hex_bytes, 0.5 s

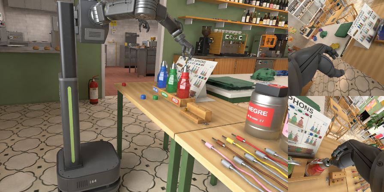R 260 90 1159, 0 100 -1, 99 0 -12, 6, tips 13 29 104, 21 49 105, 5 46 105, -8 36 47, -18 35 43. L -6 -82 1775, 0 100 -1, -100 0 5, 44, tips 13 -11 104, 20 -68 106, 6 -67 105, -9 -34 56, -18 -33 50. Base. Camera 1123, 1 28 96, 100 -5 0

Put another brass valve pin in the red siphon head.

7DC80183F7F0823800FFF8008008008047F27FF800800800800800800800800800800800800800800800735800800800800800800800800800800800800800800800800800800
